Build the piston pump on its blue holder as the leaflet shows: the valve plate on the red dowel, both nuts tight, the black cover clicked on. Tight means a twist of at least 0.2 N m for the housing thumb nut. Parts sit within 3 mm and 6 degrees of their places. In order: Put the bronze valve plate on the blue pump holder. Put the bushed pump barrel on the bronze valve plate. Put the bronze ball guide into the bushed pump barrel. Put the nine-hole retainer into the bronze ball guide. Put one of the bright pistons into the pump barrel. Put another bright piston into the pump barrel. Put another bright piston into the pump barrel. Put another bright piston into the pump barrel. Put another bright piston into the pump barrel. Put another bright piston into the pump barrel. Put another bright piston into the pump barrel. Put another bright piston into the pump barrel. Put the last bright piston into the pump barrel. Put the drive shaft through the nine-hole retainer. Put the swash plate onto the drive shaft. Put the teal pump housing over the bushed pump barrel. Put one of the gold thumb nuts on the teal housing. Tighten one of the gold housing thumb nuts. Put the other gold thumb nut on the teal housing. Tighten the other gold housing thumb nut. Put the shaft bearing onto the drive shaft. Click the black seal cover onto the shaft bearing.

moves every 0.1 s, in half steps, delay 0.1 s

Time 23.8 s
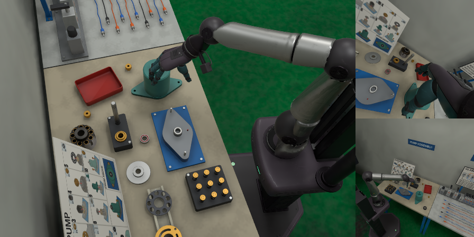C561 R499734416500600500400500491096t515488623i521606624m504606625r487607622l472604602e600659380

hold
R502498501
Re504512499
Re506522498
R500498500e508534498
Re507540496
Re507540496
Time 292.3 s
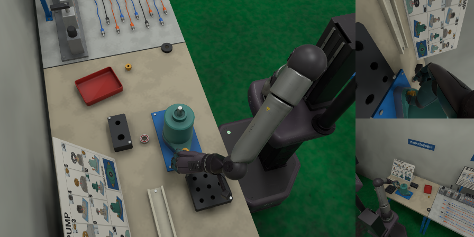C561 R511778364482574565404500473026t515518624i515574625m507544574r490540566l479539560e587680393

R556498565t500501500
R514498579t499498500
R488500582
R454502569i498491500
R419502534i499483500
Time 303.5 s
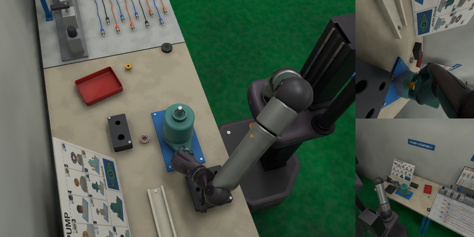C561 R512778370515556581402500519009t513530624i515564625m507545562r490542556l478542551e580693377

Rt507530488i505471488r500501500
R504496504t503511497i502489497r500501500
R504496504498496500500t500499500i500501500r500499500
R506496503496488498500t499497500i498503500r500499500
R507496505492478499500t500495500i499504500
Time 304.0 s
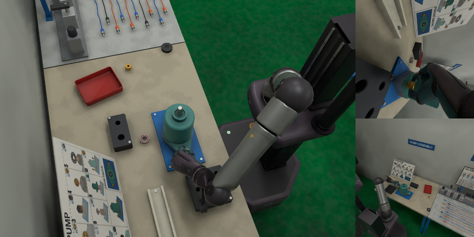C561 R512778370515556581402500518012t513529624i516566625m507545562r490542556l478542551e580693377

R507496505492472499500t501492500i499506500m500499505r500499504l500498504
R506496503490466501500t502495500i500506500m500499506l500499503
R506498503492464501500i500503500m500500507r500499507l501498506
R506498503492464501500t501500500i500498500m500500506l501500503
R506498503494464501500m499500505r500500504l500500503
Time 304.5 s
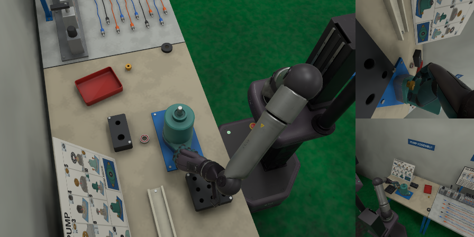C561 R513778371498561579400501497022t514522624i515573625m507544569r490540562l478540556e585686383

R506498503496462502500i500498500l500500502
R506498503498462502500m500500502r500500502
R506500503500462502500
R506498503502462502500m500500501l500500501
R506500503504464504500
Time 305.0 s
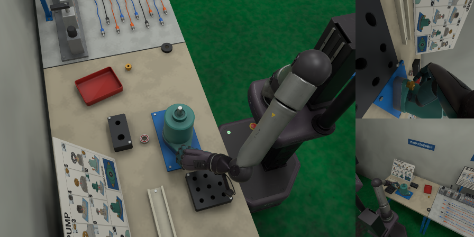C561 R513778371477562575404500470020t515522624i515571625m506544574r490540566l478540558e590681390

R506500503506464503500l500499501
R506500503506464503500
R506500503508466503500
R504500504506474503500t500501500l501500500
R504500504506480503500
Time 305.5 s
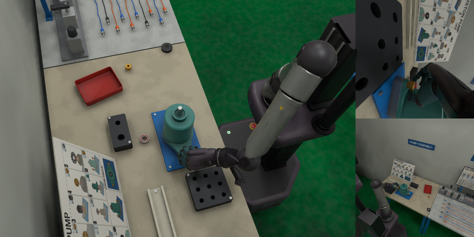C561 R513778371457558569415500447020t515522624i515571625m506543574r490540566l478539559e593678395

hold
Rt500504500i500496500
hold
R500500502t500504500i500495500
R500500502498506498500t500504500i500495500
